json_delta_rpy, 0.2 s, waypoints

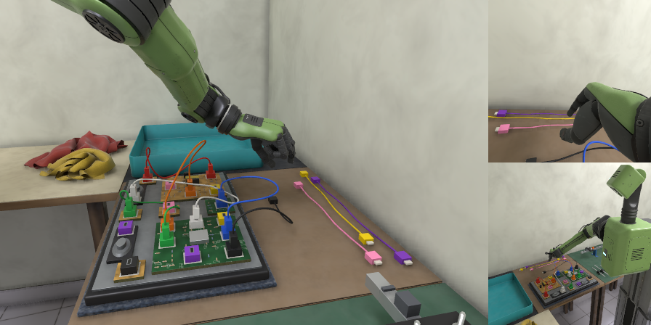R 292 -675 130, 26 -37 -89, -23 -92 32, 16, tips 15 25 124, 16 68 126, 6 43 74, -10 40 66. Base. Camera -403 -663 359, 94 10 -32, 10 -100 -1

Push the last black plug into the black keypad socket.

{"arm": {"position": {"x": 1.2, "y": 0.7, "z": -7.9}, "rotation": {"roll": 2.8, "pitch": 5.4, "yaw": 15.6}, "thumb": {"thumb_x": -0.1, "thumb_y": -0.5, "thumb_z": 0.0}, "index": {"index_x": -0.1, "index_y": -0.3, "index_z": 0.0}, "middle": {"middle_x": -0.4, "middle_y": 0.0, "middle_z": -0.4}, "ring": {"ring_x": 0.0, "ring_y": 0.1, "ring_z": -0.6}}}
